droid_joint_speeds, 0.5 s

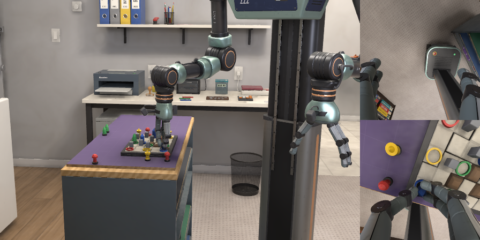R joints -18 4 105 2 -88 120, 309 -264 56, -2 -3 -100, -48 -88 4, 4, tips 0 -11 145, 12 9 147, -12 12 146. L joints -21 19 119 18 -96 99, 302 301 128, 0 0 -100, 0 -100 0, 126, tips 0 75 145, 12 -74 147, -12 -74 147. Torso joints 945. Base. Camera 1390 787 464, -73 -66 -21, -67 74 1

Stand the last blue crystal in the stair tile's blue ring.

[0.00, 0.01, 0.00, 0.01, 0.00, 0.00, 0.84, 0.000, -0.024, 0.002, 0.000, 0.027, 0.002, 0.000, 0.023, 0.002, 0.00, 0.00, 0.00, 0.00, 0.00, 0.00, 0.00, 0.000, 0.000, 0.000, 0.000, 0.000, 0.000, 0.000, 0.000, 0.000, 0.000, 0.000, 0.000, 0.000]
